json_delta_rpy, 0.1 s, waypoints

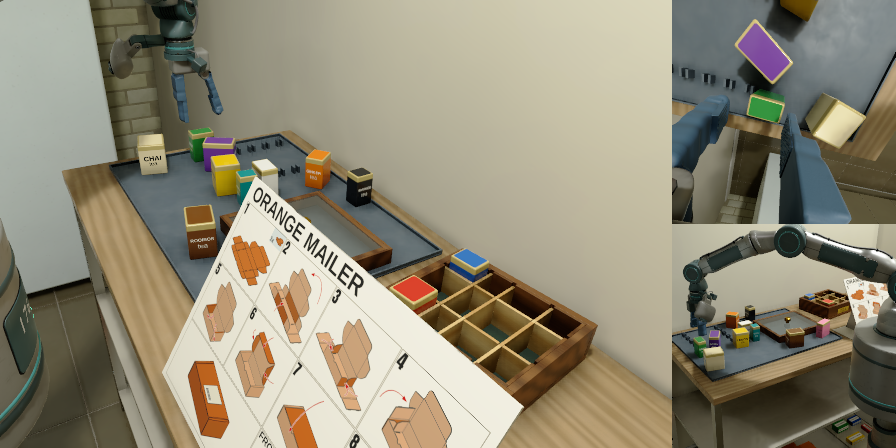R 500 577 120, 0 -2 -100, -100 -10 0, 65. Base. Camera 295 -666 565, 38 77 -51, 91 -42 4

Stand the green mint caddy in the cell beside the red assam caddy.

{"arm": {"position": {"x": -0.2, "y": 2.4, "z": -4.2}, "rotation": {"roll": 0.4, "pitch": 0.0, "yaw": 0.0}}, "base": {"forward": -0.5, "left": -1.0, "turn_left": 0.0}}
